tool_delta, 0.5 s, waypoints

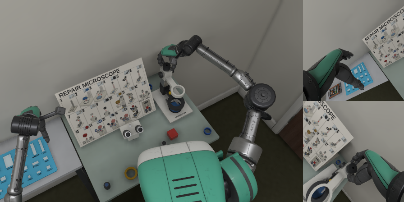R 91 991 836, 1 100 -1, -77 1 64, 40, tips 15 19 124, 24 75 125, 6 74 125, -10 40 63, -22 40 56. L -380 888 458, 0 100 0, 48 0 -88, 96, tips 15 12 123, 21 -106 124, 4 -106 125, -13 -107 122, -28 -104 102. Base. Camera 1229, 2 84 54, 100 -2 0

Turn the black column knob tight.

R499501501498500422491t500504501i499495500m500495500r500500503l500499503 L500500500 B500500500
